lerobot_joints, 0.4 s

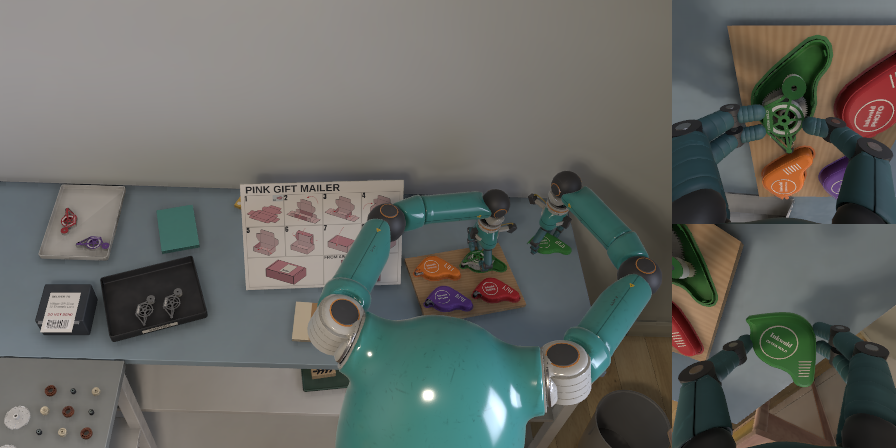R joints 98 57 -71 74 -91 88 -108, 603 -240 82, 1 -2 -100, 84 -54 2, 66, tips 0 -43 146, 12 39 147, -12 43 147. L joints 106 18 -77 61 -93 85 -93, 540 -74 35, 0 0 -100, -93 -37 0, 36, tips 0 27 130, 12 -26 130, -12 -26 130. Torso joints 425. Base. Camera -684 114 1652, 61 11 -79, 21 -98 3
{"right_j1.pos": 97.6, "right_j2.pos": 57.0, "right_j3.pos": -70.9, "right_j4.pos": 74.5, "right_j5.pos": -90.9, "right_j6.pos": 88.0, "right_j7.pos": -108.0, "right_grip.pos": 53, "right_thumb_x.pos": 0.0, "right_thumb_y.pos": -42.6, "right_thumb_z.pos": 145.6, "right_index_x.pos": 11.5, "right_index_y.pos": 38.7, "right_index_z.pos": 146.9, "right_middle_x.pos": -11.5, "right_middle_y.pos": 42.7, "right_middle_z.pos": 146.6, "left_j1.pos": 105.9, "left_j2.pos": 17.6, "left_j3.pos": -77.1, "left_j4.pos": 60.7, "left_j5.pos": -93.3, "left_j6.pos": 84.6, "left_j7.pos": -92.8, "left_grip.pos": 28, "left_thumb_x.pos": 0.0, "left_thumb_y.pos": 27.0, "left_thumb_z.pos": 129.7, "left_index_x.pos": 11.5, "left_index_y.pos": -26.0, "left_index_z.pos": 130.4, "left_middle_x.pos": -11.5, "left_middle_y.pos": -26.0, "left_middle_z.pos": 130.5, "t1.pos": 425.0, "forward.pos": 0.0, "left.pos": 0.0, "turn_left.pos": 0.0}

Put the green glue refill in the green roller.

{"right_j1.pos": 97.6, "right_j2.pos": 57.0, "right_j3.pos": -70.9, "right_j4.pos": 74.5, "right_j5.pos": -90.9, "right_j6.pos": 88.0, "right_j7.pos": -108.0, "right_grip.pos": 40, "right_thumb_x.pos": 0.0, "right_thumb_y.pos": -30.0, "right_thumb_z.pos": 144.5, "right_index_x.pos": 11.5, "right_index_y.pos": 30.2, "right_index_z.pos": 145.9, "right_middle_x.pos": -11.5, "right_middle_y.pos": 32.2, "right_middle_z.pos": 145.6, "left_j1.pos": 105.6, "left_j2.pos": 17.5, "left_j3.pos": -77.2, "left_j4.pos": 60.5, "left_j5.pos": -93.5, "left_j6.pos": 84.2, "left_j7.pos": -92.9, "left_grip.pos": 17, "left_thumb_x.pos": 0.0, "left_thumb_y.pos": 20.9, "left_thumb_z.pos": 127.3, "left_index_x.pos": 11.5, "left_index_y.pos": -21.3, "left_index_z.pos": 128.6, "left_middle_x.pos": -11.5, "left_middle_y.pos": -21.4, "left_middle_z.pos": 128.5, "t1.pos": 425.0, "forward.pos": -0.1, "left.pos": 0.1, "turn_left.pos": 0.0}
